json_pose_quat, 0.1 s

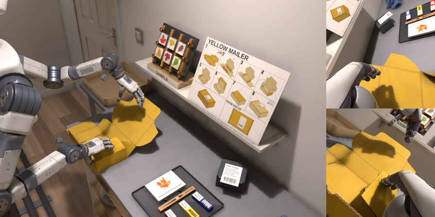R 338 -101 901, 31 18 -93, 92 20 35, 96, tips 15 -12 123, 21 105 124, 3 106 125, -12 107 121, -28 105 102. L 568 -22 1048, -4 6 -100, -56 83 7, 96, tips 15 12 123, 21 -105 124, 4 -107 126, -13 -107 121, -28 -105 102. Base. Camera -53 -1118 1899, 49 65 -58, 79 -61 -1
{"right": {"position": [0.338, -0.101, 0.901], "rotation": [0.068, 0.608, 0.773, 0.171], "gripper": 0.096, "thumb": [0.015, -0.012, 0.123], "index": [0.021, 0.105, 0.124], "middle": [0.003, 0.106, 0.125], "ring": [-0.012, 0.107, 0.121], "little": [-0.028, 0.105, 0.102]}, "left": {"position": [0.568, -0.022, 1.048], "rotation": [0.013, 0.291, -0.956, -0.033], "gripper": 0.096, "thumb": [0.015, 0.012, 0.123], "index": [0.021, -0.105, 0.124], "middle": [0.004, -0.107, 0.126], "ring": [-0.013, -0.107, 0.121], "little": [-0.028, -0.105, 0.102]}, "base": [0.000, 0.000, 0.000]}

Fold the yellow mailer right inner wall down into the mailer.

{"right": {"position": [0.338, -0.102, 0.900], "rotation": [0.067, 0.608, 0.773, 0.169], "index": [0.021, 0.109, 0.122], "middle": [0.004, 0.107, 0.125], "little": [-0.029, 0.105, 0.102]}, "left": {"position": [0.616, -0.033, 1.062], "rotation": [0.015, 0.366, -0.930, -0.038], "index": [0.022, -0.105, 0.125], "ring": [-0.013, -0.108, 0.121]}}
